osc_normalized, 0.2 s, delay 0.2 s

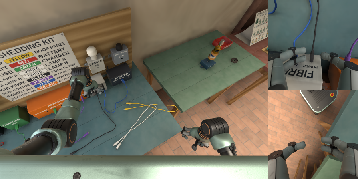R 264 -308 70, 0 0 -100, 58 82 0, 37, tips 0 -27 130, 12 26 131, -12 26 131. L 554 252 48, 4 -9 -99, -47 88 -10, 34, tips 0 27 131, 12 -25 130, -12 -25 130. Base. Head 0 58. Camera 122 0 817, 52 0 -85, 0 -100 0

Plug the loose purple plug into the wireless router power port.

[0.000, 0.077, -0.023, 0.000, 0.002, -0.403, 0.42, 0.000, 0.000, 0.000, 0.000, 0.000, 0.000, 0.000, 0.000, 0.000, -0.254, -0.031, 0.046, 0.026, 0.105, -0.051, 0.43, 0.000, -0.004, -0.007, 0.000, 0.000, 0.000, 0.000, 0.000, 0.000, 0.000, 0.000, 0.000, 0.000, 0.000]
